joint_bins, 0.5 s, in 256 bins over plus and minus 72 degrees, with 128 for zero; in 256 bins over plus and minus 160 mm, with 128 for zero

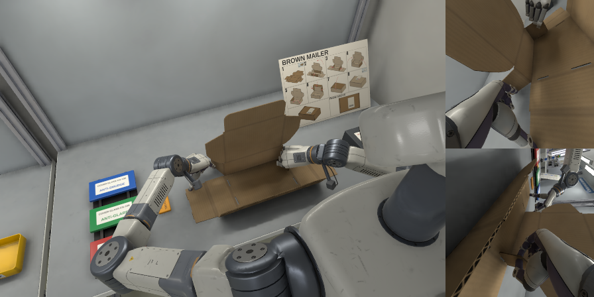R joints 23 41 -47 118 28 -48 -36, 524 -103 46, 69 -11 -72, 16 99 1, 0, tips 17 35 106, 20 48 107, 7 45 62, -10 43 56, -22 42 51. L joints 48 50 -61 89 86 -45 -40, 583 206 17, 13 -6 -99, -48 87 -11, 79, tips 14 20 120, 15 -105 124, 6 -43 75, -10 -40 66, -21 -38 60. Torso joints 670. Base. Camera -62 303 868, 65 -18 -74, -33 -94 -5

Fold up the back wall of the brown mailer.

128 128 128 128 128 128 128 0 128 128 128 128 128 128 128 128 128 128 128 128 128 128 128 130 128 128 129 126 125 138 159 128 122 129 128 128 128 128 128 128 128 128 128 128 128 128 128 128 128 128
